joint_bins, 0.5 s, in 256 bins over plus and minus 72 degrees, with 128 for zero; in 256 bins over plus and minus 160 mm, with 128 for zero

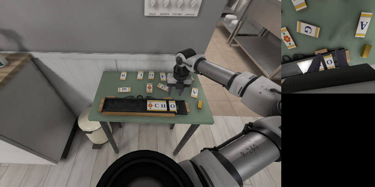R joints 68 100 -98 105 -83 80 -145, 713 -140 57, 0 0 -100, 1 -100 0, 46. Torso joints 606. Camera 246 6 593, 64 5 -77, 8 -100 0

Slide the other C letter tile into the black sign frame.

95 121 126 68 130 134 110 106 128
